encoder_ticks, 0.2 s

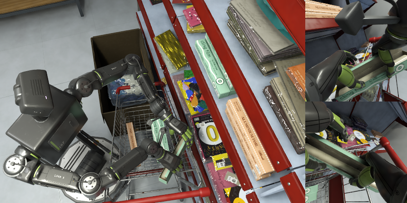R joints 87 -12 -95 57 -128 68 -101, 581 173 924, 4 10 -99, 100 3 4, 42, tips 15 16 125, 21 73 125, 4 72 126, -12 71 122, -27 72 109. L joints 44 67 -52 109 31 -27 64, 575 267 967, 48 -36 -80, -86 -1 -51, 76, tips 15 -1 124, 21 -92 126, 4 -93 125, -13 -93 122, -27 -93 108. Torso joints 402. Camera 683 -166 2256, -24 39 -89, 87 49 -2
3034,1908,970,2696,594,2817,896,42,15,16,125,21,73,125,4,72,126,-12,71,122,-27,72,109,2552,2811,1459,3291,2402,1738,2780,76,15,-1,124,21,-92,126,4,-93,125,-13,-93,122,-27,-93,108,402

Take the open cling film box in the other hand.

3033,1909,970,2696,594,2817,897,24,17,47,117,21,57,122,4,64,123,-12,67,121,-27,69,109,2552,2811,1459,3291,2402,1738,2780,76,15,-1,125,21,-92,126,4,-93,125,-13,-93,122,-28,-94,107,402
